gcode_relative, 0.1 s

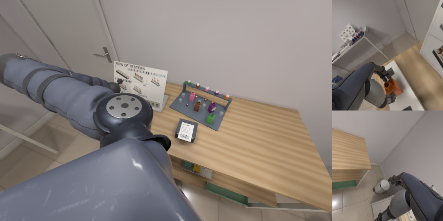R 352 -436 486, 0 0 -100, 100 0 0, 96, tips 15 -12 123, 21 106 124, 4 106 125, -13 107 122, -28 104 102. L -17 687 97, 1 1 -100, 77 -63 1, 36, tips 16 -20 124, 24 -72 125, 6 -72 125, -10 -43 56, -22 -42 51. Base. Head 63 51. Camera 85 69 684, 29 56 -77, 89 -46 0

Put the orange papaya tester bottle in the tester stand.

T2 G91 G1 X6.1 Y-3.9 Z17.4 A0.0 B0.0 C-0.3 S44.1
T2 M100 (index) 0.0 -0.9 0.0
T2 M100 (middle) 0.0 -0.9 0.0
T2 M100 (ring) 0.0 0.6 2.2
T2 M100 (little) -0.2 0.5 1.5
